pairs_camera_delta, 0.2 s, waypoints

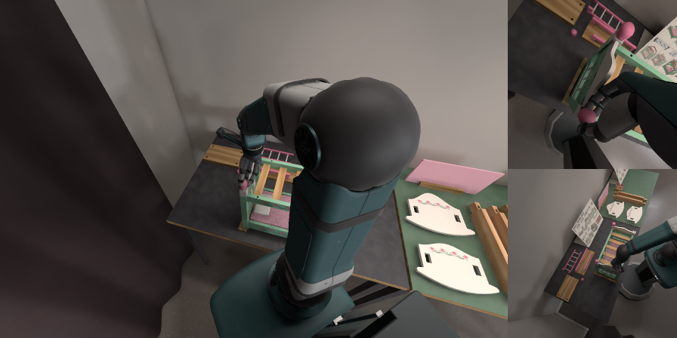R -34 44 687, -31 91 28, 41 -14 90, 23, tips 15 28 125, 21 66 125, 3 65 125. Base. Camera 895, 0 -64 -77

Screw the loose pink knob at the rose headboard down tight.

position x=+1 y=+0 z=+0 rotation rx=+0.0 ry=+19.6 rz=+23.4 grip=-15 thumb thumb_x=+2 thumb_y=+16 thumb_z=-4 index index_x=-1 index_y=-8 index_z=-2 middle middle_x=+1 middle_y=-6 middle_z=-2 | base forward=+0 left=+0 turn_left=+0.0
